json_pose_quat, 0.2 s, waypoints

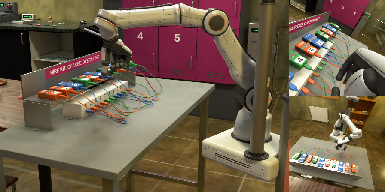R 550 371 1009, 16 7 -98, 41 -91 0, 8, tips 24 46 154, 25 88 156, 9 62 105, -14 58 94, -31 55 85. Base. Camera -781 1405 1401, 70 -66 -28, -68 -73 0
{"arm": {"position": [0.550, 0.371, 1.009], "rotation": [0.019, -0.974, -0.209, -0.088], "gripper": 0.008, "thumb": [0.024, 0.046, 0.154], "index": [0.025, 0.088, 0.156], "middle": [0.009, 0.062, 0.105], "ring": [-0.014, 0.058, 0.094], "little": [-0.031, 0.055, 0.085]}, "base": [0.000, 0.000, 0.000]}

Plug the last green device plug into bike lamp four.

{"arm": {"position": [0.549, 0.372, 1.009], "rotation": [0.016, -0.974, -0.209, -0.088], "index": [0.024, 0.088, 0.156], "middle": [0.008, 0.062, 0.105], "little": [-0.030, 0.055, 0.085]}, "base": [-0.015, 0.048, 0.000]}
